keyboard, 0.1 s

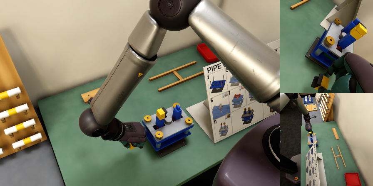R -25 725 441, -1 100 -1, 90 1 44, 8, tips 15 32 124, 16 65 125, 6 45 63, -10 42 56, -22 41 51. Camera 807, 0 73 68, 100 0 0

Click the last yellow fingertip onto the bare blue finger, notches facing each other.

> d3 r20 w1 q6 x8
